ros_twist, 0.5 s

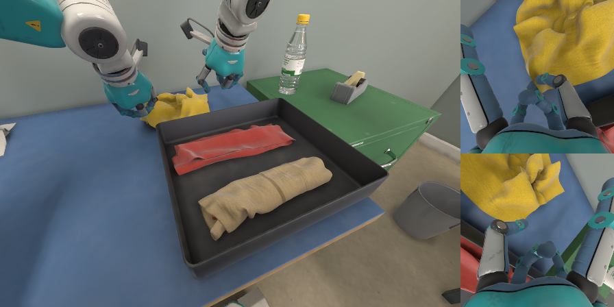R 562 -201 86, 51 2 -86, 2 -100 -1, 44, tips 0 -28 123, 98 0 106, 0 30 123, 17 0 79. L 585 -11 50, 50 -7 -86, 14 -98 16, 0, tips 0 6 121, 98 0 107, 0 -7 122, 17 0 79. Base. Head -26 43. Camera 151 -36 265, 66 -32 -68, -43 -90 0

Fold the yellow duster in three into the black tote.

right_twist: {linear: {x: 0.027, y: 0.054, z: -0.047}, angular: {x: 0.01, y: 0.02, z: 0.00}}
right_gripper: {position: 0.045}
right_thumb: {thumb_x: 0.000, thumb_y: 0.000, thumb_z: 0.000}
right_index: {index_x: 0.000, index_y: 0.000, index_z: 0.000}
right_middle: {middle_x: 0.000, middle_y: 0.000, middle_z: 0.000}
right_ring: {ring_x: 0.000, ring_y: 0.000, ring_z: 0.000}
left_twist: {linear: {x: -0.002, y: 0.044, z: 0.018}, angular: {x: -0.15, y: 0.03, z: 0.31}}
left_gripper: {position: 0.000}
left_thumb: {thumb_x: 0.000, thumb_y: 0.000, thumb_z: 0.000}
left_index: {index_x: 0.000, index_y: 0.000, index_z: 0.000}
left_middle: {middle_x: 0.000, middle_y: 0.000, middle_z: 0.000}
left_ring: {ring_x: 0.000, ring_y: 0.000, ring_z: 0.000}
cmd_vel: {linear: {x: 0.000, y: 0.000}, angular: {z: 0.000}}
head: {pan: 0.00, tilt: 0.00}
